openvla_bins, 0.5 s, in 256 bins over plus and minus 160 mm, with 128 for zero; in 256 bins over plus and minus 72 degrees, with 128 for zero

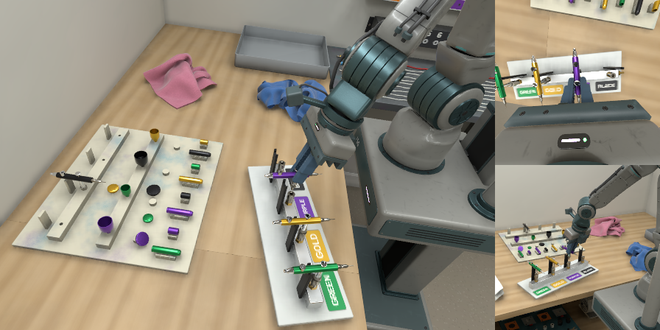R 96 15 591, -38 69 62, -13 -70 70, 11. Base. Camera 1341, 9 -71 -70

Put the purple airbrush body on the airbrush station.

128 130 130 128 128 128 0 128 128 128
